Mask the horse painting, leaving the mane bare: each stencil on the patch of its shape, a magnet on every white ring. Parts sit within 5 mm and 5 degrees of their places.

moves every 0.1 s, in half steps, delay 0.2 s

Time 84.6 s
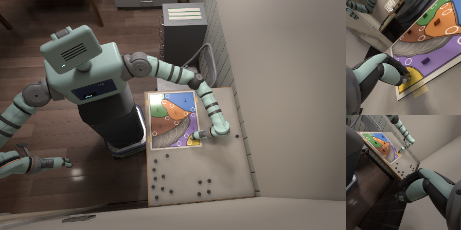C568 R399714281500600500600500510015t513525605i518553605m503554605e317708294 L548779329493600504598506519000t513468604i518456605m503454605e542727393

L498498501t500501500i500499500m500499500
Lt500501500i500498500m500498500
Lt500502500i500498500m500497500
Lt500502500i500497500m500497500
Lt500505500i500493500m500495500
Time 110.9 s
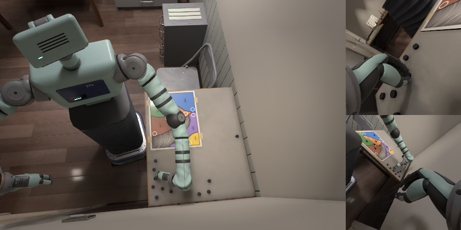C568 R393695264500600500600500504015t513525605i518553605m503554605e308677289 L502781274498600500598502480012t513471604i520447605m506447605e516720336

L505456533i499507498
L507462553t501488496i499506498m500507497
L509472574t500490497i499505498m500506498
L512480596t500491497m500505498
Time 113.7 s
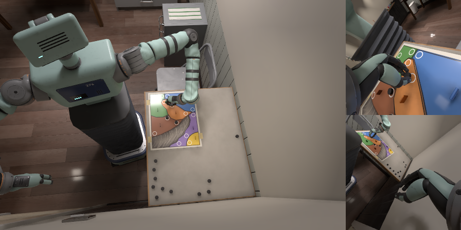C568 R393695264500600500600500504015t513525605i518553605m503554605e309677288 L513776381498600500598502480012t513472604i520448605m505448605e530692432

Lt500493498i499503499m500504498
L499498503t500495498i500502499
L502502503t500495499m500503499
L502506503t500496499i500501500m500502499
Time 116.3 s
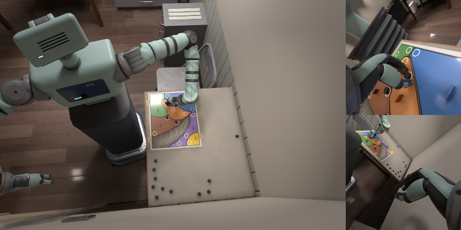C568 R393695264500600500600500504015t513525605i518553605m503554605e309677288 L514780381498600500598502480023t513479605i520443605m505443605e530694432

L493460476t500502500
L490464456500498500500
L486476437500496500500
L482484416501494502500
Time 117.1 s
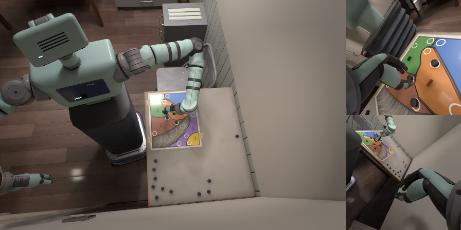C568 R393695264500600500600500504015t513525605i518553605m503554605e309677288 L510770360498600501599502485027t512481605i520441605m505441605e538694418

L474496387500494500500
L474498387499494498500
L474498387497494499500
L474498387497494499500
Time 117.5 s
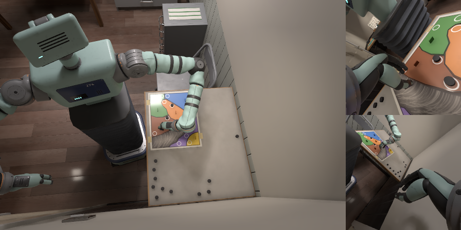C568 R393694264500600500600500504015t513525605i518553605m503554605e309677288 L504769335498600501599502489027t512481605i520441605m505441605e540708398

L474498390497494499500e474542401
L474496390497494499500
L474498390498492501500
L474498387498492501500
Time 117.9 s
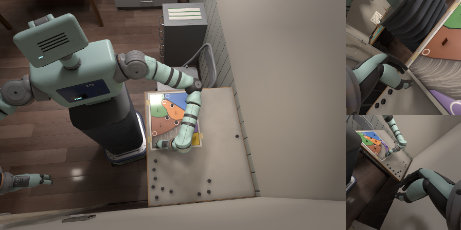C568 R393695264500600500600500504015t513525605i518553605m503554605e309677288 L499769310498600501600502493027t512481605i520441605m505441605e537718375

L474502390497494499500
L478508406
L482516427497496499500t500499500m500501500
L488518450t501494499i500502499m500503499
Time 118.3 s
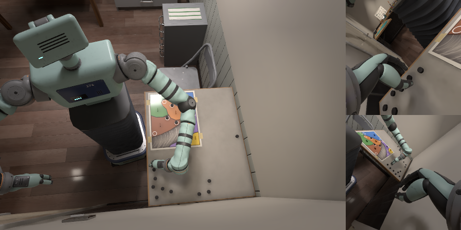C568 R393695264500600500600500504015t513525605i518553605m503554605e309677288 L494770285497600501600503498027t512481605i520441605m505441605e528720352

L493514471499496498500t500498500i500502500m500501500
L497508488499498498500t500495499i500502500m500502499
L498502497t500504500i500498500m500498500
Li500498500
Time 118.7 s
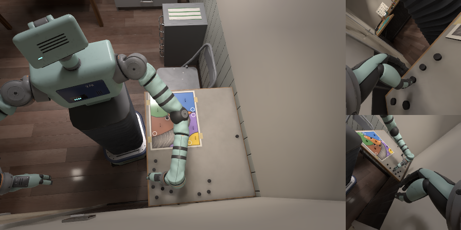C568 R393695264500600500600500504015t513525605i518553605m503554605e308677289 L491773272498600501600502500023t513477604i520442605m505443605e519721341

hold
hold
hold
hold
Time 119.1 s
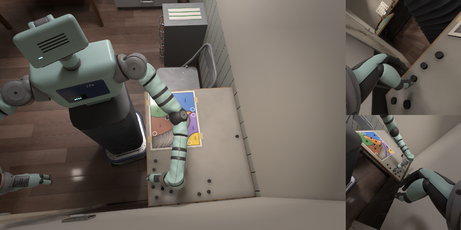C568 R393695264500600500600500504015t513525605i518553605m503554605e308677289 L491774271498600500600502500028t513481604i520441605m505441605e519721340

L499518503
L499538503t500498500i500502500m500502500
L499532503t500496500i500504500m500504500
L498516501t500496500i500504500m500504500
Lt500496500i500504500m500504500
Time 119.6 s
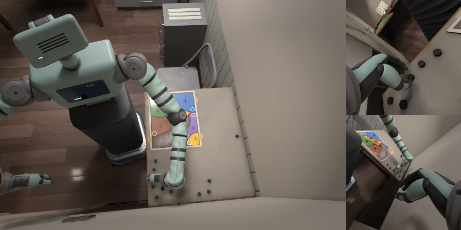C568 R393695264500600500600500504015t513525605i518553605m503554605e308677288 L491778272498600501600502500027t513481604i520441605m505441605e517723340

L499498503t500497500i500504500m500504500
Lt500497500
Lt500499500i500501500m500501500
L501496502t500493498i500503499m500503499
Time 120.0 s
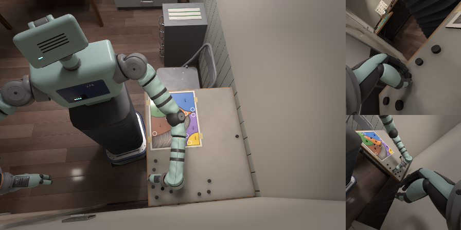C568 R393695264500600500600500504015t513525605i518553605m503554605e308677288 L491781271498600500600502500018t513476604i520446605m505446605e516724340

L501488502t501487496i499506498m500506497
L501478504t501484495i499508498m500508497
L500466514500496500500t501486496
L502456528500492500500
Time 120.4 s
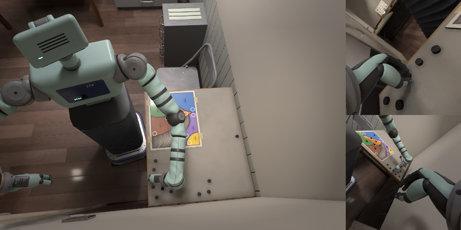C568 R393695264500600500600500504015t513525605i518553605m503554605e308677288 L491780271498600500600502500013t513473604i520448605m505448605e516723340

L503462551498490501500
L504472570498486501500t501489497i499506498m499506498
L505480589500484500500t501492497i499504498m499505498
L505486603501480502500t500494499i499503499m499503499
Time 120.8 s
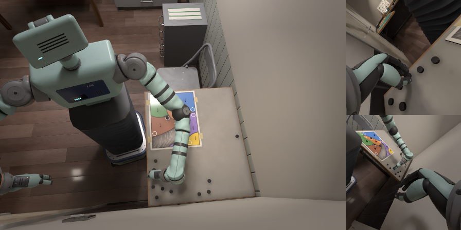C568 R393695264500600500600500504015t513525605i518553605m503554605e308677289 L491772277498600500600502506012t513473604i520449605m506448605e524722348

L506492612501480502500t500495499
L506496616501480502500
L506498619501480502500
L504498620501480502500t500495498i500503499m501502499
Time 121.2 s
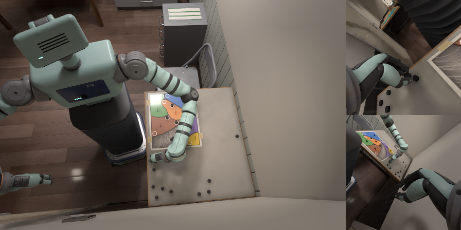C568 R393694264500600500600500504015t513525605i518553605m503554605e308677288 L492769299499600499598501520013t513474604i520448605m505449605e534721371

L504498620501480502500t500496499i500502499e507460624
L506500619503480501500t500497499m500501499e498450622
L506500619503480501500t500495498m500503499e490436618
L505498618501480502500t501492498i499504499m500504499e479430616
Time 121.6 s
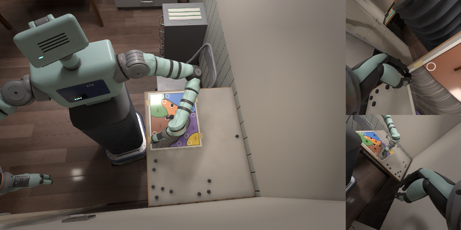C568 R393694264500600500600500504015t513525605i518553605m503554605e309677288 L493769325499600498594502535013t513474604i520449605m505448605e538714400

L505498618501480502500t501488497i499505499m500505498
L505500618503480501500t501486495i499507498m499507497
L503500619502480499500t501487496e432442616
Re500498500 L505500618500480500500t501489497m500506498e408458618
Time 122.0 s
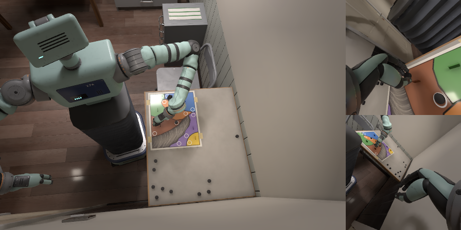C568 R393695264500600500600500504015t513525605i518553605m503554605e309677288 L494769351498600498587503549012t513473604i520449605m506448605e533698426

Re500500500 L506500605502482499500t500491497i498506498e388484610
L505500593502484499500t500492498i499505499m500505499e343542607
L505506586502484499500t500494499i499503499m500503499e305588586
L502518581503484501500t500495499e317588547
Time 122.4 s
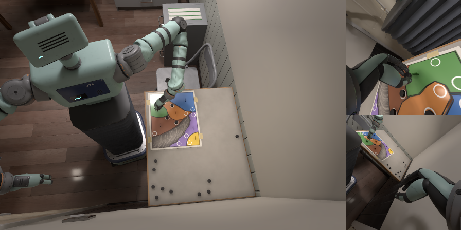C568 R393694264500600500600500504015t513525605i518553605m503554605e309677288 L495769375498600498579502562012t513473604i520449605m505449605e513689450

L499530570503488501500t500496499i499502499m500502499e360566515
L499530549501492502500t500497499i500501500m500501499e413540501
L500522529501494502500t500498499e451526495
L502512513i500501500e475518495
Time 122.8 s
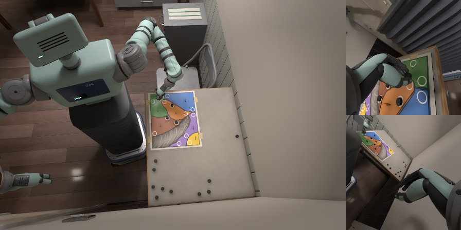C568 R393695264500600500600500504015t513525605i518553605m503554605e309677288 L496773393499600498571502570013t513474604i520449605m505449605e476705463

L501504504e488512496
Lt501494499i499503499m500503499e491510497
Lt501491498i499504499m500504499e491510497
Lt501490498i499505499
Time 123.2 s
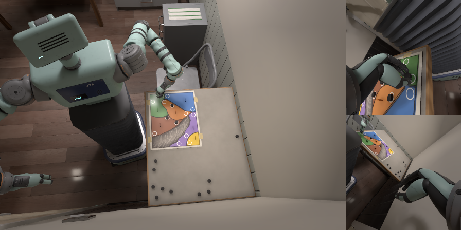C568 R393695264500600500600500504015t513525605i518553605m503554605e309677288 L496776397499600498570502572014t513475604i520448605m505448605e468709462

Lt500492498i499504499
Lt500495499i499503499m500503499
Lt500497499i500502499m500502499
Lt500498499
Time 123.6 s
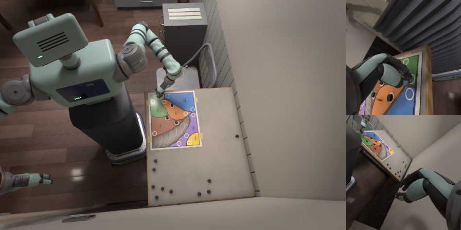C568 R393694264500600500600500504015t513525605i518553605m503554605e309677288 L496776397499600498569502572012t513474604i520449605m506448605e467711461

Li500501499m500501499
L502498499t500498500
Lt500495499m500502499
Lt501491498i499504499m500504499
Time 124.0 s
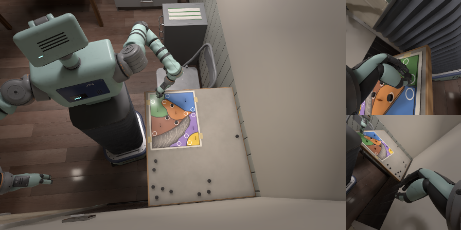C568 R393694264500600500600500504015t513525605i518553605m503554605e309677288 L496776397499600498570502572014t513475604i520449605m506449605e467711461

Lt501488497i499505499m499505499
L500498500t501490497m499505498
Lt500493498i499504499m500504498
L500506500t500496499i500503500m500503499
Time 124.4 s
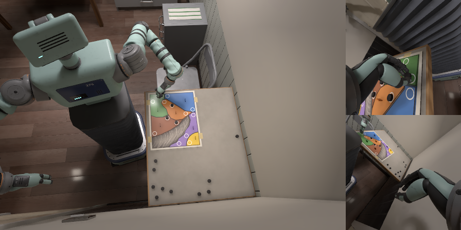C568 R393694264500600500600500504015t513525605i518553605m503554605e309677288 L496776397499600498570502572012t513474604i520449605m505449605e468711461

L502514499t500497499i500502499m500502499
L502512499t500498499i500502499
L500506500m500501500
L501504502i499501500
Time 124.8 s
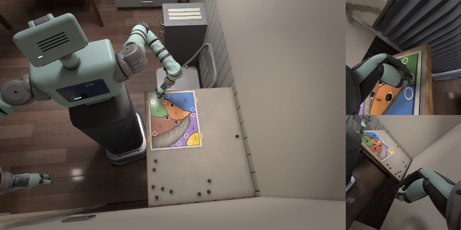C568 R393694264500600500600500504015t513525605i518553605m503554605e309677288 L496778397499600498570502572013t513474604i520449605m505449605e468712461

Lt500494499i499502500m500502500
L500500500t500498500i500502500m500502499
L500500500t500501500i500501499m500500499
Lt500502500i500499499m500499499
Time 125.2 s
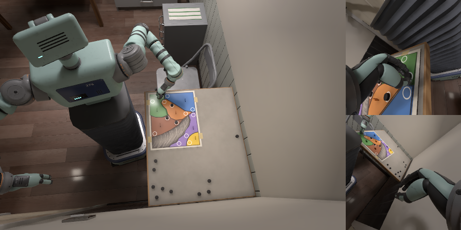C568 R393694264500600500600500504015t513525605i518553605m503554605e309677288 L497779397499600498570502572013t513474604i520448605m505448606e468713460

Lt500502500i500498500m500498500
Lt500503500i500497500m500497500
Lt500503500i500497500m500497500
Lt500502500i500497500m500496500
hold
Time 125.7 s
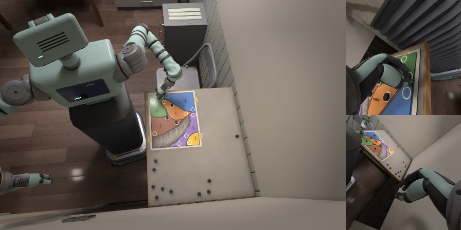C568 R393694264500600500600500504015t513525605i518553605m503554605e309677288 L496780397499600498570502572019t513477604i520446605m505446605e468713460

Li500498500
hold
hold
L500488500e494502499
L501478497t500502500i500498500m500498500e493502500
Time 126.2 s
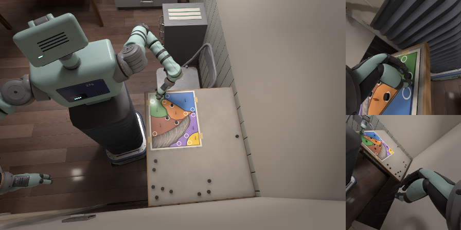C568 R393694264500600500600500504015t513525605i518553605m503554605e309677288 L496780397499600498570502572023t513479604i520443605m505443605e467713460

L499468488e507496500
L498462472501504502500
L496468452501506502500
L496478433501508502500
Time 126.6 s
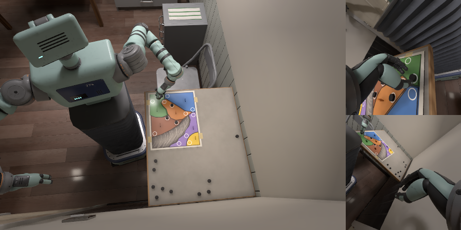C568 R393694264500600500600500504015t513525605i518553605m503554605e309677288 L496774395499600499570502572026t513480604i520441605m505441605e467713460

L495484414501510502500e584536467
L495488400501510502500e593552449
L494492388501510502500e604556429
L492494382501512502500e608558410
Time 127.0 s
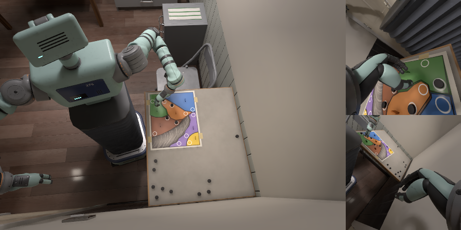C568 R393694264500600500600500504015t513525605i518553605m503554605e309677288 L495770378497600501575502566027t512481604i520441605m505441605e482716457

L492494382501512502500e601554395
L492496382499510503500e588548384
L491498383499510503500e574540375
L491498383501512502500e558536369
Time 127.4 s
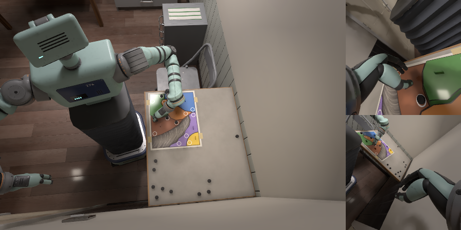C568 R393695264500600500600500504015t513525605i518553605m503554605e309677288 L494770352497600503580501560027t512481604i520441605m505441605e506729438

L491496383501512502500e543530364
L490496381499512503500e529524364
L490496381499510503500e516518366
L491496383501510502500e504510367
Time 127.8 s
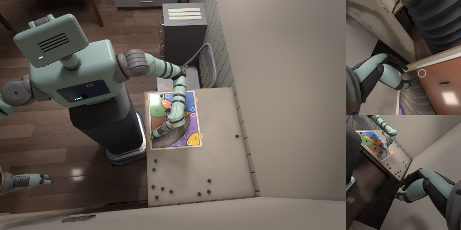C568 R393695264500600500600500504015t513525605i518553605m503554605e309677288 L493770326495600505585501552027t512481604i520441605m505441605e520736409

L491498383501512502500e492504367
L490500386501512502500e482498374
L489508401500510500500
L490516422498508501500t500498500i500501500m500501500
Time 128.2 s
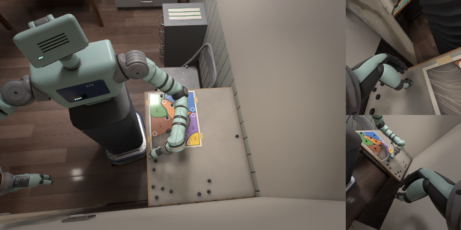C568 R393694264500600500600500504015t513525605i518553605m503554605e309677288 L491770300495600508589501545027t512481604i520441605m505441605e522738379

L493516447498506501500t500497500i499500500
L495514467t501491498i499503500m500503499
L497508485t500499500i500499500m501500500
Lt500497500i500501500m500501500
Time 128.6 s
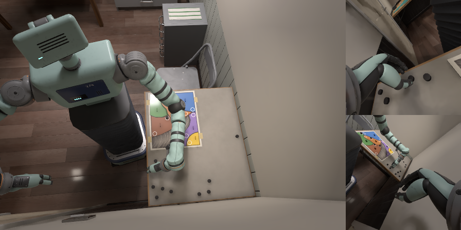C568 R393695264500600500600500504015t513525605i518553605m503554605e308677289 L490773284494599509592502540024t513479604i520441605m505442605e518737360

L500498500t500501500
Lt500503500i500499500m500499500
Lt500505501m500498501
Lt500505501
hold
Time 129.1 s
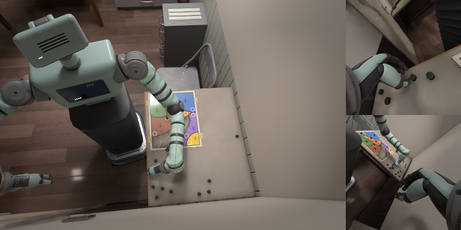C568 R393694264500600500600500504015t513525605i518553605m503554605e308677289 L490774283495600508592502540021t513476604i520442605m505443605e516737358

Lm500499500
hold
hold
L499496503
L499496506
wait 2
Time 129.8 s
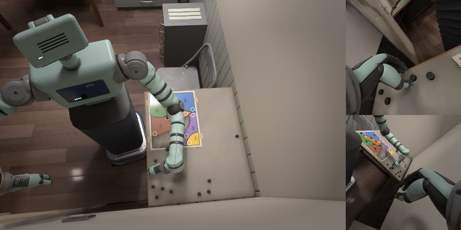C568 R393695264500600500600500504015t513525605i518553605m503554605e308677289 L490774283495600508592502540028t513481605i520441605m505440605e516737358

hold
L498508501500502500500
L497518502
L496522505
L497522507t500496500i500501501m500503500
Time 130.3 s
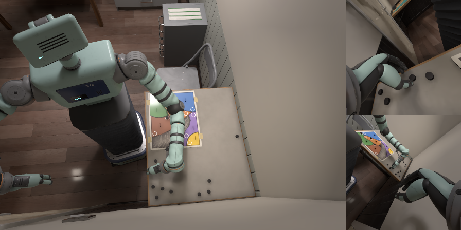C568 R393694264500600500600500504015t513525605i518553605m503554605e308677289 L489775283495600508592502539028t513481605i520441605m505440605e516737358

L498516504t500494500i500503501m500505500
L499512503t500494500i500504500m500505500
Lt500496500i500506500m500505500
Lt500495499i500504499m500503499
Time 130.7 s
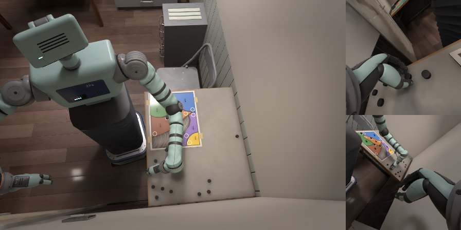C568 R393695264500600500600500504015t513525605i518553605m503554605e308677289 L489780283495599508592502539023t513478605i520442606m505443605e514739359

Lt501489497i500506499m500505498
Lt501483494i499508497m500508496
Lt501485495i499507498
L498488501t501487496m499508497
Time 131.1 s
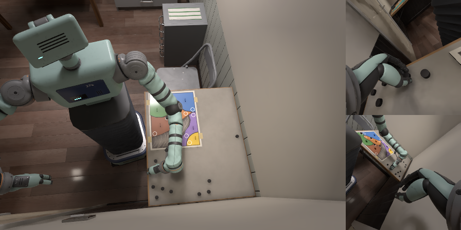C568 R393695264500600500600500504015t513525605i518553605m503554605e308677289 L489781283495599508592502539014t513473604i520447605m505446605e514739359

L499478503t500488496
L500466514t500489497i499505499m499507498
L499456530t500491497i499504499m500505498
L497462553t500493498i500503499m500504499e521500541
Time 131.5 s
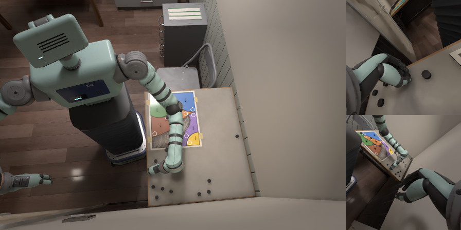C568 R393695264500600500600500504015t513525605i518553605m503554605e308677289 L489779284495600508592502539011t513472604i520449605m505447605e515739359

L496472573t500495498i500502499m500503499e520506561
L497480592t500497499i500501499m500502499e522504579
L495488607t500498499i499500500e521500595
L492492617t500496499i500501500m500503499e515496608
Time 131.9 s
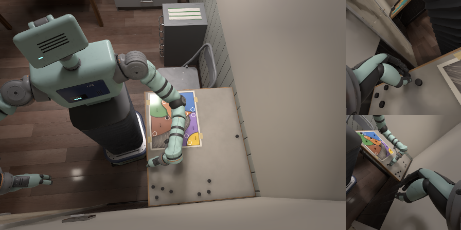C568 R393695264500600500600500504015t513525605i518553605m503554605e308677289 L488771294495600508592501539012t513472604i520449605m505447605e520738369

L493494621t500491497i500503499m500505498e508492615
L493498625t501487496i499506498m500507497e499486619
L493500625e491480622
L492500624e479474623
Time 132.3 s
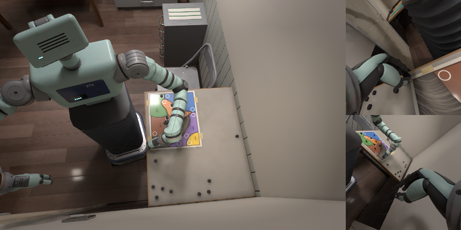C568 R393694264500600500600500504015t513525605i518553605m503554605e309677289 L487769319495600507592502539013t513473604i520448605m505447605e523738393

L492498624m500507497e469468625
L493498625e456458627
L494500623m500507498e443452623
L492500624e427444620
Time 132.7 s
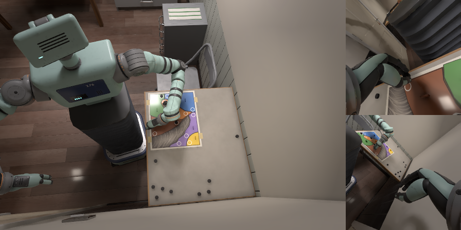C568 R393694264500600500600500504015t513525605i518553605m503554605e309677288 L485769346495600507592502539011t513472604i519449605m505447605e518732421

L493504621e415440611
L494514605t500490497i500504499e415448584
L497526584t500491497m500506497e423464557
L499528559t500492498m500505498e441480535
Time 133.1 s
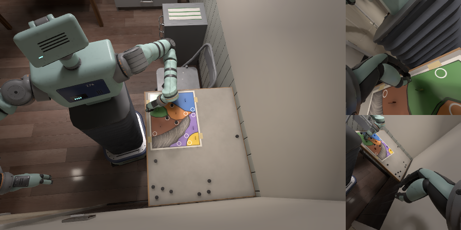C568 R393695264500600500600500504015t513525605i518553605m503554605e309677288 L483770373494600507592502539011t513472604i519449605m505447605e501721447

L500524539t500493498i499503499e462492516
L501514519
L500502507t500493498i499502499m500504498
Lt500494498
